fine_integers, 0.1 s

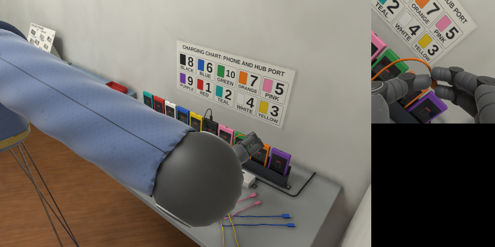R 767 -530 1069, 99 16 -2, 13 -71 69, 1, tips 0 -14 160, 15 5 160, -15 13 160. Base. Camera 39 -950 1661, 58 61 -54, 73 -69 1
76737,-52952,106940,17796,8910,18536,90,0,-1405,16026,1517,524,15973,-1517,1345,15958,0,0,0

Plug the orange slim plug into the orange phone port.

79251,-52997,107301,21241,5453,20235,0,0,-246,15240,1517,-197,15544,-1517,407,15571,1,-2,-1
